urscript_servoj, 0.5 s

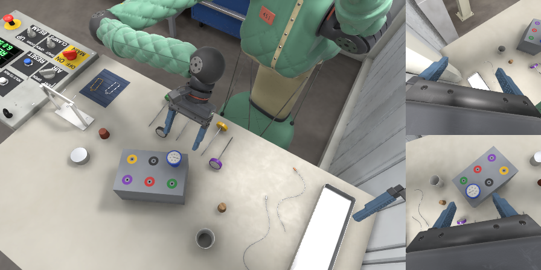R joints 80 23 -69 119 -128 102 73, 713 73 202, 59 11 -80, 18 -98 1, 84. L joints 150 -11 124 116 -91 -68 46, 690 538 372, 71 -21 -67, -51 -81 -28, 110. Torso joints 559. Camera 932 337 834, -37 -31 -88, -67 74 2
servoj([1.3922, 0.4047, -1.2066, 2.0756, -2.2376, 1.7721, 1.2722]) # right
rq_move(60) # right
servoj([2.6170, -0.1965, 2.1710, 2.0258, -1.5800, -1.1838, 0.8023]) # left
rq_move(0) # left
set_torso([0.559])

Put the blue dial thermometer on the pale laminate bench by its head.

servoj([1.3778, 0.3963, -1.2228, 2.0498, -2.2643, 1.7468, 1.2630]) # right
servoj([2.6178, -0.1960, 2.1703, 2.0269, -1.5803, -1.1844, 0.8012]) # left
